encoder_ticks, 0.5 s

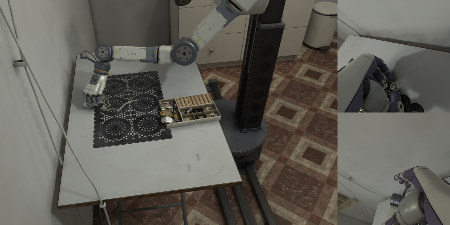R joints 27 28 -20 128 -126 55 -90, 507 -26 382, 4 99 -11, 99 -6 -13, 96, tips 15 -12 123, 21 106 124, 4 106 125, -13 107 122, -28 104 102. L joints 42 6 -23 51 -18 -78 75, 696 266 -3, 2 3 -100, -54 -84 -3, 10, tips 17 -28 106, 17 -65 108, 6 -43 74, -10 -40 66, -21 -39 59. Torso joints 667. Base. Camera 499 1326 858, -8 -74 -66, -99 13 -2
2353,2364,1826,3504,610,2676,1027,96,15,-12,123,21,106,124,4,106,125,-13,107,122,-28,104,102,2527,2115,1785,2632,1844,1160,2905,10,17,-28,106,17,-65,108,6,-43,74,-10,-40,66,-21,-39,59,667,0,0,2048

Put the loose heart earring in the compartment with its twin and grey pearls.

2353,2364,1826,3504,610,2676,1026,96,15,-12,123,21,106,124,4,106,125,-13,107,122,-28,104,102,2527,2115,1785,2631,1844,1161,2905,2,17,-33,106,18,-56,108,6,-43,74,-10,-40,66,-21,-39,59,667,0,0,2048
